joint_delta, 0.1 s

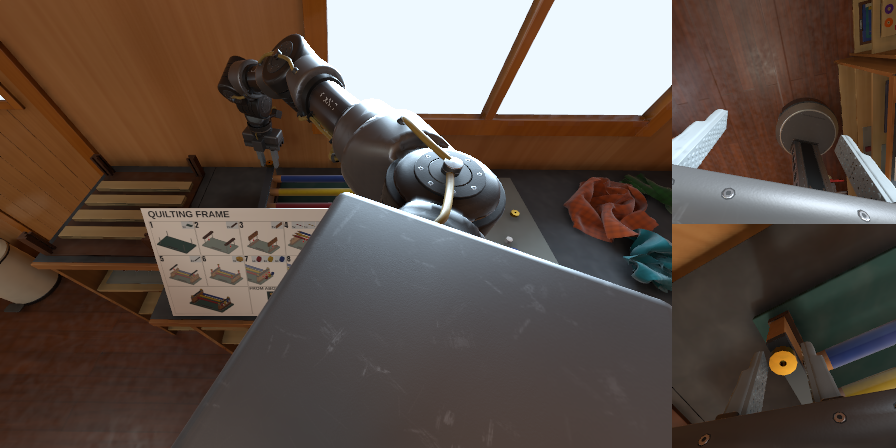R joints 90 42 -128 39 -64 29 -9, 583 -593 130, 0 0 -100, -98 -22 0, 35. L joints 135 33 -130 93 -76 36 142, 539 333 418, 0 0 -100, 0 -100 0, 110. Torso joints 863. Base. Head -64 53. Camera 83 -67 700, 26 -55 -80, -90 -44 0

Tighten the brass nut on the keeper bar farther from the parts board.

R505499486506508506223500 L501500500500499501500500 T499
